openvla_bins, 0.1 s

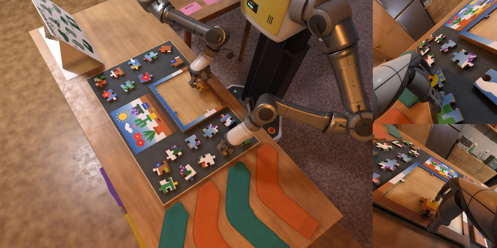R 63 -182 1262, 5 59 81, -84 46 -28, 26, tips 15 21 122, 17 78 124, 7 49 68, -12 47 61. L 178 89 1132, -1 50 87, 85 -45 27, 34, tips 14 -16 125, 16 -85 127, 7 -47 80, -10 -43 71. Base. Camera 1896, 0 -49 -87

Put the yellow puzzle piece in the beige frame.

128 130 130 128 128 128 26 128 128 128 128 128 128 128 128 128 128 128 128 124 131 125 128 128 128 90 129 127 127 128 127 128 128 128 128 128 128 128 128 128 128
